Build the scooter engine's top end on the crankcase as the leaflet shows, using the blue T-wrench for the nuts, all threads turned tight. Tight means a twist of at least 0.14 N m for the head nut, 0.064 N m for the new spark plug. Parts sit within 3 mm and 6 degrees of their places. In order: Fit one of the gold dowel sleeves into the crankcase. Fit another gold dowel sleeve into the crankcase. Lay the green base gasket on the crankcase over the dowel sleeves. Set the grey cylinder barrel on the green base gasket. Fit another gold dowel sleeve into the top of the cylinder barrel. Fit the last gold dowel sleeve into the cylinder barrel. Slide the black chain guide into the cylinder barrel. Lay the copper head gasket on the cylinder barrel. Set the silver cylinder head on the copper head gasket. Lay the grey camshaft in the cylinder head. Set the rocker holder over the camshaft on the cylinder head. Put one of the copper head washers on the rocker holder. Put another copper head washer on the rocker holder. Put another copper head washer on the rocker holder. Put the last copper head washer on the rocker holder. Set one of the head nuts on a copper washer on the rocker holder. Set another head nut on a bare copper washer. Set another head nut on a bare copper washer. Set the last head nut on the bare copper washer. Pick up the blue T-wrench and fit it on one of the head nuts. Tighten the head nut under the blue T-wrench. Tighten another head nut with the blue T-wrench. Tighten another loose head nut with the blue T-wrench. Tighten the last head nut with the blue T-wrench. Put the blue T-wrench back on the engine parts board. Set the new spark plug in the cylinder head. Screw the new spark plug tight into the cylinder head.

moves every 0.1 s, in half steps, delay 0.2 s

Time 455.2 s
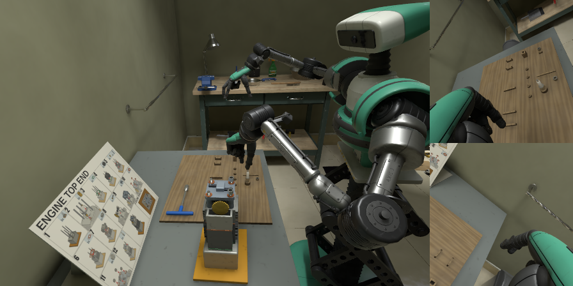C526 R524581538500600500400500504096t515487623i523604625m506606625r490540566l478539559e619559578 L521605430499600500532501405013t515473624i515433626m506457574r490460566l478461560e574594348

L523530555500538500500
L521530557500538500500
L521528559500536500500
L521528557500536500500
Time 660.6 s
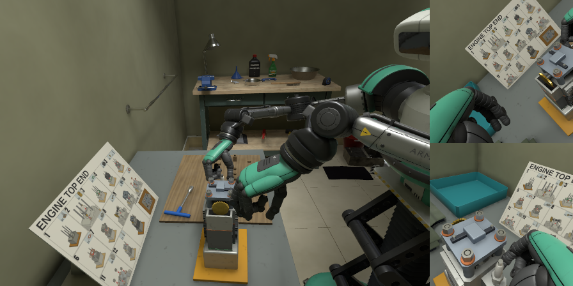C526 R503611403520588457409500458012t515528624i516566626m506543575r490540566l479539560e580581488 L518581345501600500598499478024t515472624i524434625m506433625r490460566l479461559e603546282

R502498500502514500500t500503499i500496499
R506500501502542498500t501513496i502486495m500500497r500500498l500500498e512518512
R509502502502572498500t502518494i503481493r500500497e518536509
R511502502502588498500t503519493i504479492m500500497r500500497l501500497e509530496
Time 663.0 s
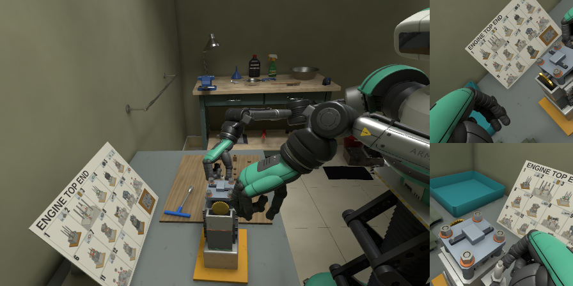C526 R502611403515588456405501468003t515534624i515561625m506544574r490540565l479539559e581586488 L518581345501600500598499478024t515472624i524434625m506433625r490460566l479461559e603546282

R510502500502598500500t501512496i502487495m500500497r500500497l500500498e498520480
R510502498500598500500t501514495i503485494m500500497l500500498e486516456
R507500497500590500500t501515495i503484494m500500497r500500497l500500498
R506500497502568500500t500508498i501492498m500500499r500500499l500500499
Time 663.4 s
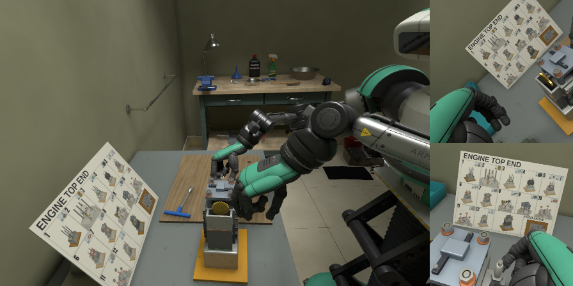C526 R503611403484588456407501536002t516535624i516560625m506544570r491540561l479540556e581589485 L518581345501600500598499478024t515472624i524434625m506433625r490460566l479461559e603546282

R504500497502536500500t501500500i499500500m500500502r500500501l500500501
Rt500499500i499501500
R500500502500496498500t500499500i499502500
R498500502500470498500t500498500i500502500
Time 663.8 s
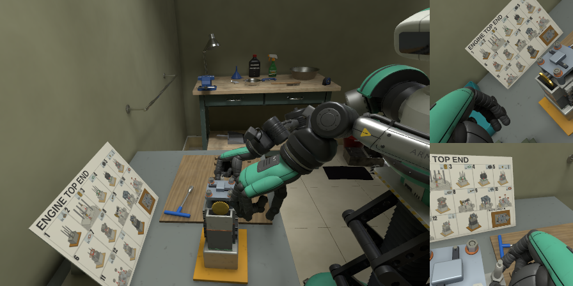C526 R503610403470588464423500563005t516533624i515562625m506544570r491540561l479540556e579590477 L518581345501600500598499478024t515472624i524434625m506433625r490460566l479461559e603546282

R494500503500436500500t500497500i500503500e519492555
R493500505500412500500t500496500i500503500
R493498505500404500500t500496500i500503500m500500501r500500502l500500502
R491496504498404500500t500499500i499500500m500500502
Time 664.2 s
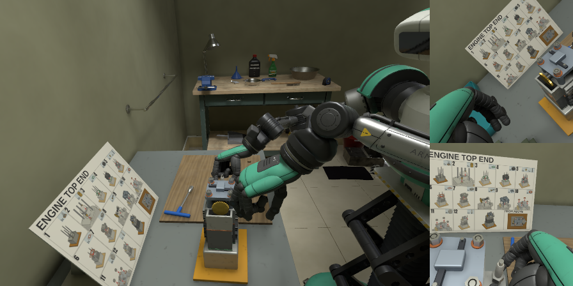C526 R503611403488589456404501527009t515530624i515565625m506544571r491540561l479540556e582589486 L518581345501600500598499478024t515472624i524434625m506433625r490460566l479461559e603546282

R490494500496410503500i500499500r499500503
R491492498494428503500t500504500i500496500m500500503r499500503l500500502
R495494497496460503500i500496500
Rt499504500i500496500
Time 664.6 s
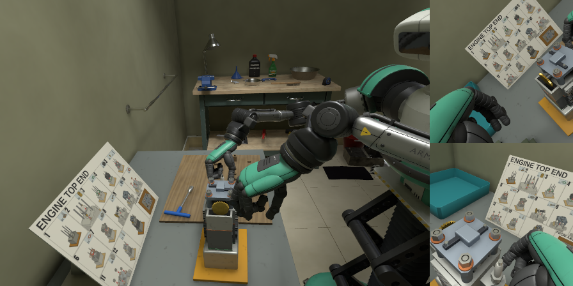C526 R502611403517588457406501465010t515529624i515565625m507544573r490540565l478540558e581586486 L518581345501600500598499478024t515472624i524434625m506433625r490460566l479461559e603546282

R502498502500504500500t500503499i501496499
R504500501500526500500t501513496i502487496m500500497r500501498l501500498e510510510
R507502503500558500500t502522492i504478491r500500497e517522515
R509502502500582498500t503524490i504475489m500500497l501500497
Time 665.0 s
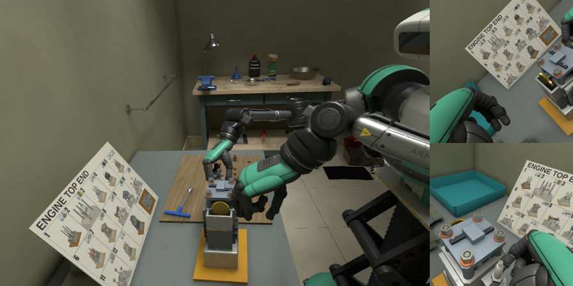C526 R502611403516588456406501467003t515534623i516561625m507544574r490540565l478540559e581587487 L518581345501600500598499478024t515472624i524434625m506433625r490460566l479461559e603546282

R510502500502596498500m500500497r500500497
R510500498502598500500t503522492m500500497r500500497l501500498
R507500497500592500500t503520492i500477490m500500497r500500497l500500498
R505500495500574500500t502512496i499485494m500500499r500500499l500500499
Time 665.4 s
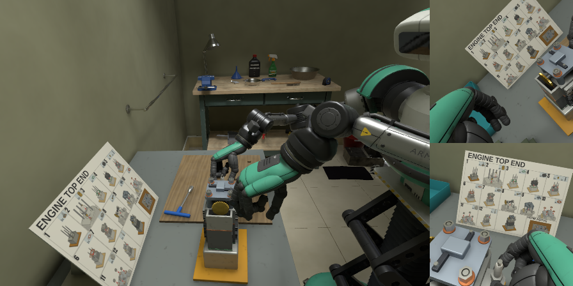C526 R503611403490589455403501524001t515536623i520560625m507544570r490540562l479540556e583590487 L518581345501600500598499478024t515472624i524434625m506433625r490460566l479461559e603546282

R503500495502544500500t501502499i496498499m500500501r500500501l500500501
Rt502499500i495503500m500500502
R500502502502498500500t502499500i499502500
R498500502500476500500t501499500i499502500r500500501
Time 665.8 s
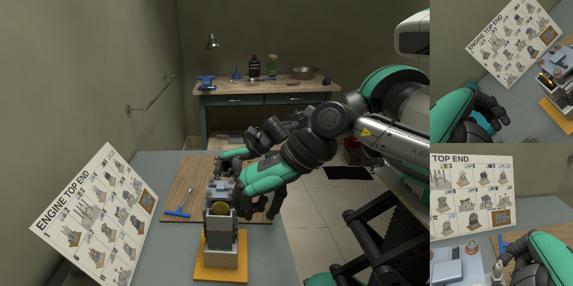C526 R503610403471588463423501563003t513535623i520561625m507544569r490540561l479540555e579592476 L518581345501600500598499478024t515472624i524434625m506433625r490460566l479461559e603546282

R494500503500442500500t501498500i500503500
R493500503500414500500t500496500i500504500e523488565
R493500503500402500500t500497500i500503500e517480556
R491496504498402500500t500499500i498499500m500500502r500500501l500500501
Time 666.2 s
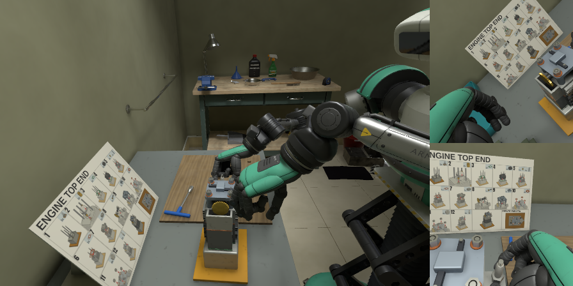C526 R503611403483589457408501539007t515532623i520564625m507544570r490540562l479540556e581592480 L518581345501600500598499478024t515472624i524434625m506433625r490460566l479461559e603546282

R490492502496408503500t500499501i497499500m500500503r500500502l500500502
R492492500494426503500i497499500m500500503
R496494499496460503500t501499501i498500500r500500502l500500502
Ri498500500m500500501
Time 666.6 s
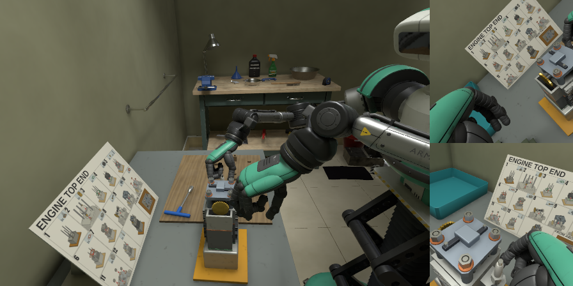C526 R503611403514589456404501471009t514530624i517565625m507544572r490539564l478540557e582588487 L518581345501600500598499478024t515472624i524434625m506433625r490460566l479461559e603546282

Rr500501501
Rt500499500r500501501
R500500500500492500500t500504500i500496500l501499501
R498500498500474500500t500507498i501493498l501499500
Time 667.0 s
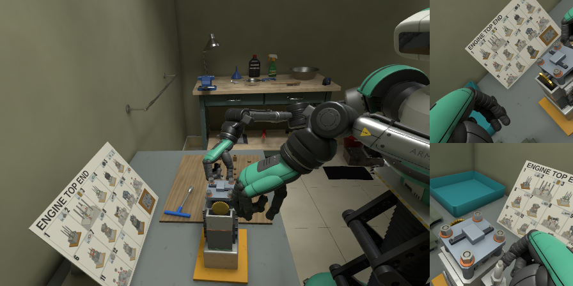C526 R503610403518588457408500461010t515529624i515565625m507544574r490540566l478540559e581587485 L518581345501600500598499478024t515472624i524434625m506433625r490460566l479461559e603546282

R497498496500468500500t500501500i500499500
R499498496500486500500t500501500i500497499
R502500500500518500500t502515496i503484495m500500499r500500498l500501499
R509502502500558498500t504530488i506471487m500500497r500500497l500500498e528542519
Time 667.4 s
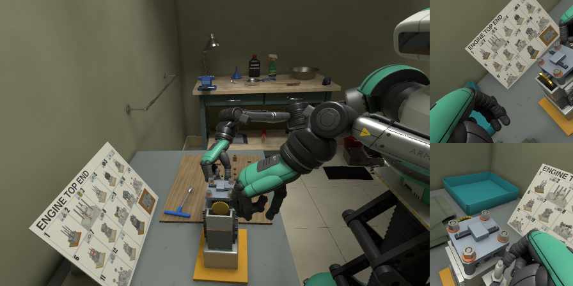C526 R502610403525588460415501447006t515532624i515562625m507544574r490540566l479539559e579586482 L518581345501600500598499478024t515472624i524434625m506433625r490460566l479461559e603546282

R511502504502586498500t504534483i506468483r500500497l501500497e533554514
R511502502502600500500t504529486i506471485m500500497r500500497l501500497e522540500
R512502500500602500500t503523490i505475489m500500497r500500497
R510502498500600500500t503520492i504478491m500500497r500500497l500500498
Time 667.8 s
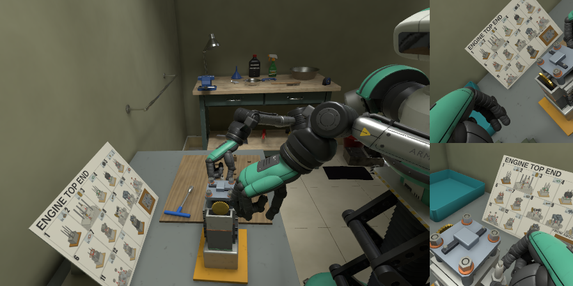C526 R503611403506588454400501491001t515535623i516560625m507544571r490540563l479539557e583593485 L518581345501600500598499478024t515472624i524434625m506433625r490460566l479461559e603546282

R509504496502596500500t502516494i503482493
R507502497502568500500t501507498i501492498m500500501r500501500
R504502497502532500500t499500500i499500500r500500502l500500501
R502502500502506498500t500499500i500501500
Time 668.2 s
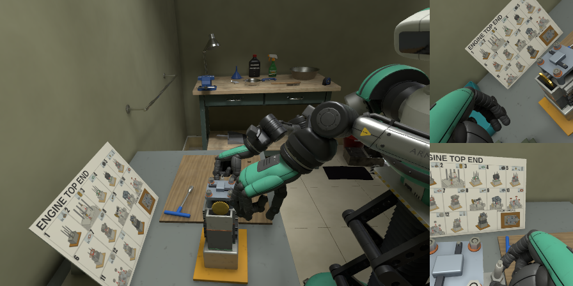C526 R503610403472588462420500560002t515535623i516560625m507544568r491540560l479539554e582598473 L518581345501600500598499478024t515472624i524434625m506433625r490460566l479461559e603546282

R500502502500492498500t500499500i500501500
R497502505500460500500t500498500i500501500e508494541
R494500503500426500500t500495500i500504500
R493498503500406500500t500494500i500505500m500500502r500500502l500500502
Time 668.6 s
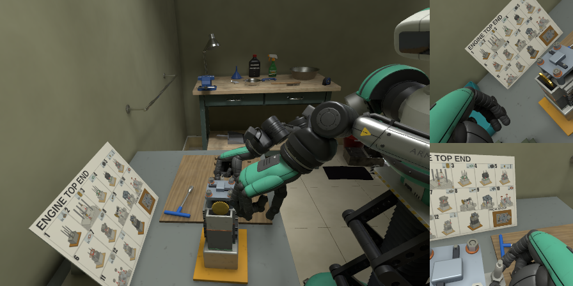C526 R503611403476589460415500553006t515533624i516563625m507544569r491540562l479539555e582597476 L518581345501600500598499478024t515472624i524434625m506433625r490460566l479461559e603546282

R491496504498400500500t500498500i499502500m500499503l500500503
R491494504496404503500i499499500m499499503r500500502
R490494502496414503500t500501501i500499500m499500503r499500503l500500503
R494494499496442503500t500503501i500495500
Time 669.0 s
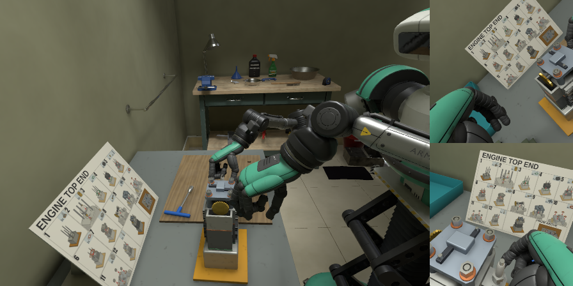C526 R503611403508589455401501485011t515529624i515566625m507543572r491540564l479539558e583593485 L518581345501600500598499478024t515472624i524434625m506433625r490460566l479461559e603546282

R498494498498472500500t500504500
R500496500500496500500t500504500i500495500
R502498500500510500500t500507498i501494498m500500499r500500499l501500499
R504502501500540500500t501515495i502486495m500500497r500500497l501500497
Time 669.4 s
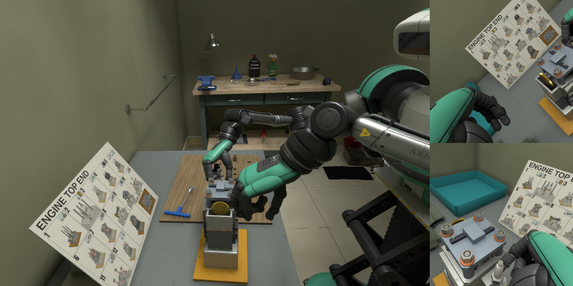C526 R502610403520588457408501460006t515532624i515562626m506544574r490540566l478539560e581591482 L518581345501600500598499478024t515472624i524434625m506433625r490460566l479461559e603546282

R509502502500572500500t502518494i503483494
R511502502502592500500t502519493i503482493m500500497r500500497l501500497
R510502498500600498500i503481492m500500497r500500497
R509502496500596500500t501517494i503482493m500500497l501501498
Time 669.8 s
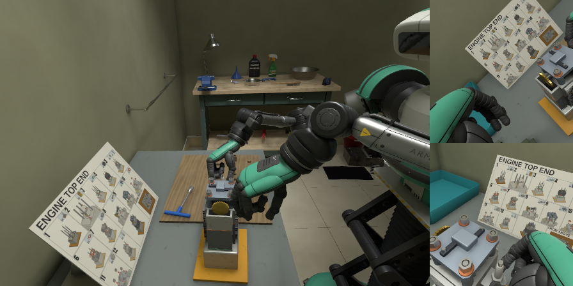C526 R503610403498589454400501505002t516535624i516561625m506544571r490540563l479539557e584594485 L518581345501600500598499478024t515472624i524434625m506433625r490460566l479461559e603546281

R507502497502586500500t501514496i502485495r500500498l500500498
R506502497502560500500t501506498i501494498m500499500r500501500l500500499
R504502499502528498500t500500499i500501500m500500502r500500501l500499501e489494476
R502502502502504498500t500499500i500501500
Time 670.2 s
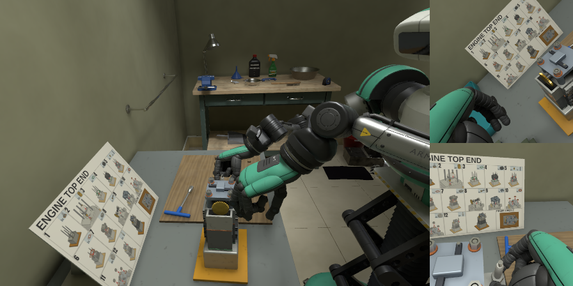C526 R503610403471588463421500561003t515535624i516561625m506544569r490540561l479539555e581597474 L518581345501600500598499478024t515472624i524434625m506433625r490460566l479461559e603546282

R500502502500490498500t500499500i500501500
R496500503500460500500t500498500i500502500
R494500503500426500500t500495500i500504500r500500501
R493498503500408500500t500494500i500505500m500500502r500500502l500500502
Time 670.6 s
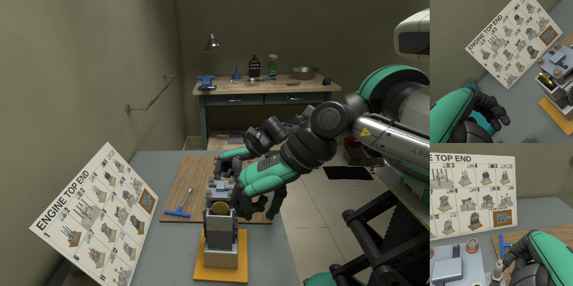C526 R503611403476589460415500553006t516533624i516563625m506544571r490540562l479539556e582596477 L518581345501600500598499478024t515472624i524434625m506433625r490460566l479461559e603546282

R491496504498400500500t499498500i499501500r500500502
R490494502496404501500m500500502r500500502
R490494500496414503500i499500500m500499502r500501503l500500502
R494494499496440503500t500504500i500496500
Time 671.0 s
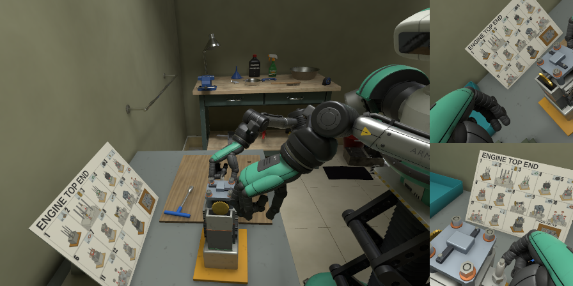C526 R503611403508589455401502486011t515528624i515566625m506544572r490540564l478539558e583593485 L518581345501600500598499478024t515472624i524434625m506433625r490460566l479461559e603546282

R498494498498472502500m500500501
R500498500498496500500t500503501i500495500
R502498502498510500500t500499500i500498499
R505500503500540500500t501511497i502487496m500500499r500500498l501501499
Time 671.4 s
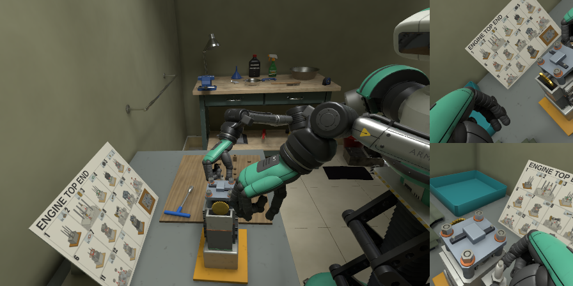C526 R502611403519588457408501460006t515532624i515562625m506543574r490541566l478539559e581591483 L518581345501600500598499478024t515472624i524434625m506433625r490460566l479461559e603546282

R508502500502572500500t502523492i504477491m500500497r500500497l501501497
R510502500502592498500t504529487i506470486r500500497
R512502498500600498500t503527488i505473487m500500497r500500497l501500497
R509502496500596500500t503523490i505475489m500500497r500500497e485510454
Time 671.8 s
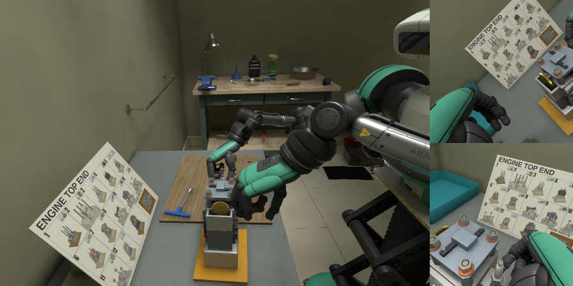C526 R503611403499588453400501505001t515535623i516560625m506544572r490541564l479540557e584594485 L518581345501600500598499478024t515472624i524434625m506433625r490460566l479461559e603546282

R507502497502586500500t502519493i503479492l500500498e476504439
R506500497502560500500t501508497i501491497m500500501r500500501l500501500e482500448
R504502497502528500500t501500500i500501500l500500501
R502502500502504498500t500499500i500501500
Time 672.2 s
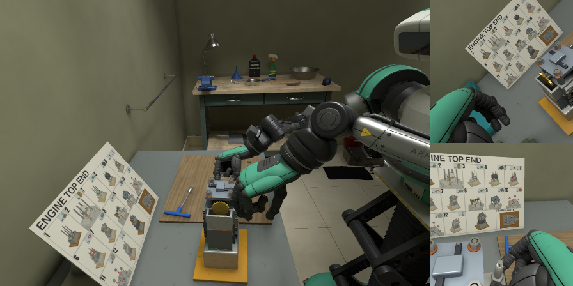C526 R503610403471588462421500561002t515535623i516560625m506544569r490540561l479540555e580595475 L518581345501600500598499478024t515472624i524434625m506433625r490460566l479461559e603546282

R500500502502490498500t500499500i500501500
R496500503500460500500t500498500i500501500
R494500503500426500500t500496500i500504500
R493500505500406500500
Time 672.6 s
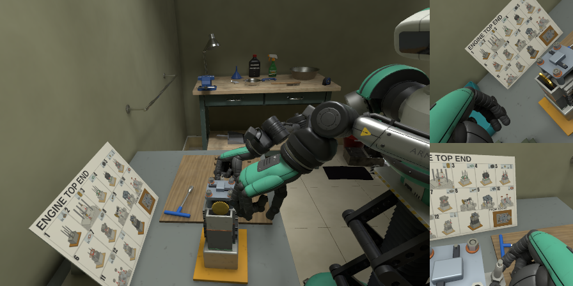C526 R503610403473589462419500558005t515533624i515563625m506544571r490540563l479540556e580595475 L518581345501600500598499478024t515472624i524434625m506433625r490460566l479461559e603546282

R491496504498400500500t500499500i500500499l500500501
R490494502496404501500i500499500m500500502r500500502l500500502
R490492500496414503500t500499500
R494494499496444503500m500500502r500500502l500500502
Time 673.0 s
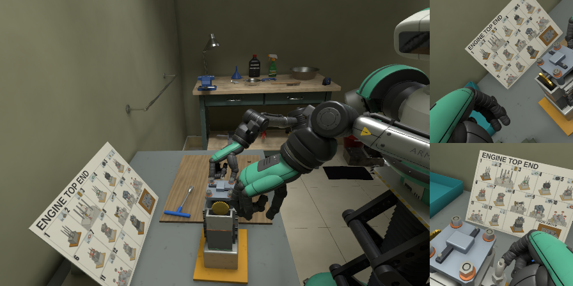C526 R503611403508589455401502485009t515530624i516565625m507544571r490540563l479539557e583592485 L518581345501600500598499478024t515472624i524434625m506433625r490460566l479461559e603546282

R498496498498476502500t500499501i499500500m500500502
Rt500499501r500500501
Rl500500501
Rt500502500i500499500
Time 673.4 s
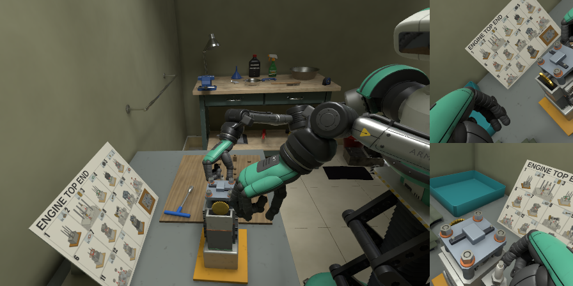C526 R502611403519588457408501460010t515529624i515565625m507544574r490540565l478539559e581590483 L518581345501600500598499478024t515472624i524434625m506433625r490460566l479461559e603546281

R500500500500490500500t500505500i500496500
R498500498500478500500
R498498498t500503499i500498499
R502498500500502500500t501511497i502489497m500500498r500500499l501500499
